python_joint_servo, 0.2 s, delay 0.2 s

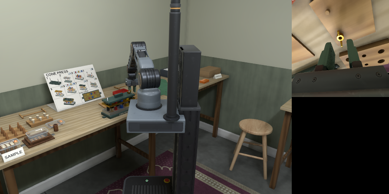R joints 76 60 72 0 48 -9, 199 -545 74, 0 0 -100, -92 -40 0, 29. Torso joints 547. Base. Camera 59 1339 733, 1 -93 -35, -100 -1 -1
arm.servo_j([1.321, 1.045, 1.263, -0.001, 0.836, -0.160])
arm.gripper.move(0.029)
torso.move(0.547)
base.move(0.000, 0.000, 0.000)

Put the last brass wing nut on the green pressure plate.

arm.servo_j([1.321, 1.066, 1.252, -0.001, 0.819, -0.191])
